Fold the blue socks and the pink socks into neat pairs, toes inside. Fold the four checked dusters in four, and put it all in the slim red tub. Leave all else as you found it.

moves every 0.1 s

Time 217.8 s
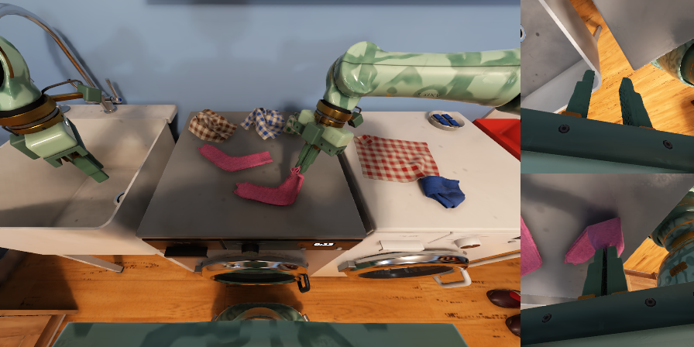C552 R524584321471593478560500420002e602524294 L411574310500600500569500428032e364532256 E500552

R518516509494500510500
R517516509493500509500
R517516510493500509500
R517517510493500510500
R517516510493501510500
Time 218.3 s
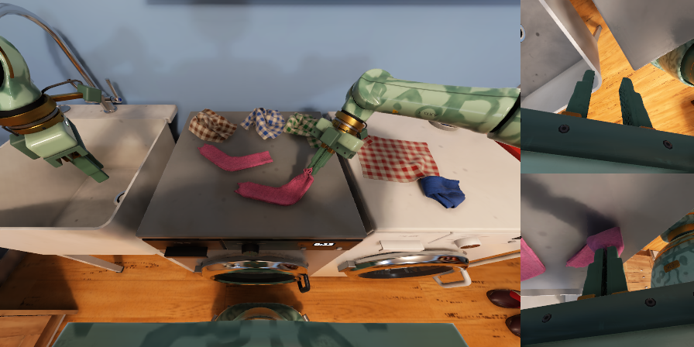C552 R535594326454582466560500420002e607536291 L411574310500600500569500428032e364532256 E500552

R517517509493501510500
R517516510493500511500e499527499
R516515510492500512500e495538499
R515514509492500511500e491546498
R513512507493500509500e487547497
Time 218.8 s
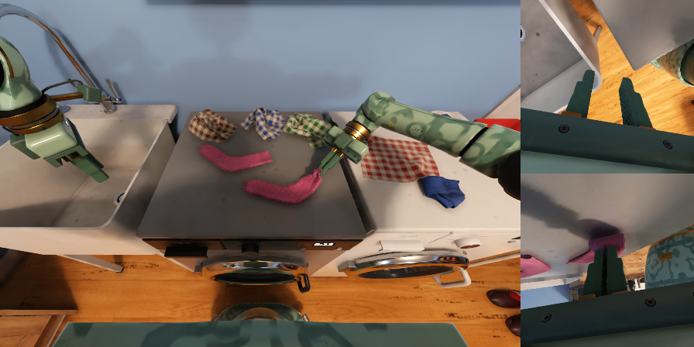C552 R543603331439565455559500419002e606553290 L411574310500600500569500428032e364532256 E500552

R510509505495500506500e486538498
R506507503497500504500e488526499
R503504501498500502500e493513500
Re497504500
hold
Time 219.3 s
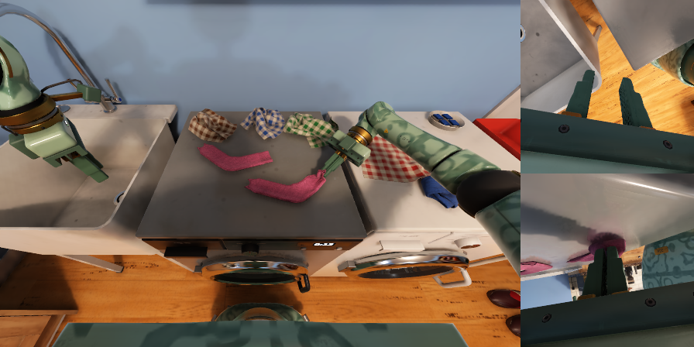C552 R546606332434558451559499419002e601564290 L411574310500600500569500428032e364532256 E500552

hold
hold
R500499500500500500512
R501499501501500500527
R501500501
